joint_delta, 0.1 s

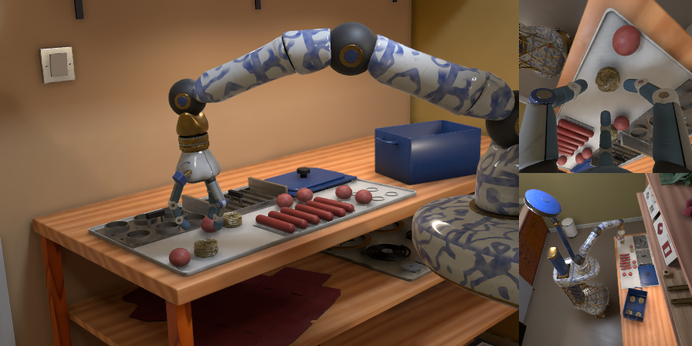R joints -48 59 -14 54 10 72 36, 513 398 79, -3 -7 -100, 100 2 -3, 61, tips 0 -39 147, 34 19 147, -34 19 147. Torso joints 580. Base. Camera -552 1186 505, 73 -64 -25, -67 -74 -4

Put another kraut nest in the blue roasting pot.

R500510502502501488500499t500500500i500500500m501500500 B500500500
